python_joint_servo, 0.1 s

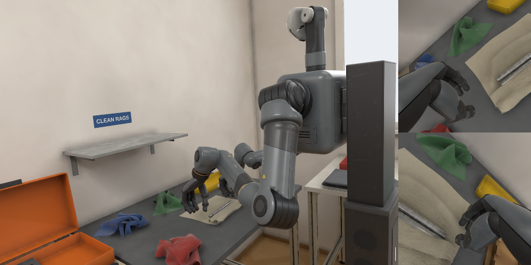R joints 26 36 -64 109 10 -73 67, 483 -45 31, -12 -2 -99, 99 13 -12, 17, tips 17 29 123, 25 64 124, 6 63 124, -14 62 121. L joints -13 28 -21 130 8 -83 34, 415 229 79, -19 -2 -98, -98 -8 19, 31, tips 17 -23 123, 26 -70 125, 6 -70 125, -15 -70 121. Torso joints 728. Base. Camera -297 927 502, 69 -71 -13, -72 -69 -8
right.servo_j([0.446, 0.631, -1.115, 1.899, 0.182, -1.266, 1.162])
right.gripper.move(0.017)
right.move_thumb(0.017, 0.029, 0.123)
right.move_index(0.025, 0.064, 0.124)
right.move_middle(0.006, 0.063, 0.124)
right.move_ring(-0.014, 0.062, 0.121)
left.servo_j([-0.235, 0.496, -0.366, 2.264, 0.131, -1.454, 0.597])
left.gripper.move(0.031)
left.move_thumb(0.017, -0.023, 0.123)
left.move_index(0.026, -0.070, 0.125)
left.move_middle(0.006, -0.070, 0.125)
left.move_ring(-0.015, -0.070, 0.121)
torso.move(0.728)
base.move(0.000, 0.000, 0.000)

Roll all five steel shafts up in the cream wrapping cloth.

right.servo_j([0.458, 0.624, -1.105, 1.895, 0.184, -1.276, 1.162])
right.move_thumb(0.017, 0.030, 0.124)
right.move_ring(-0.014, 0.063, 0.121)
left.move_thumb(0.016, -0.023, 0.123)
left.move_middle(0.006, -0.069, 0.125)
left.move_ring(-0.014, -0.070, 0.121)
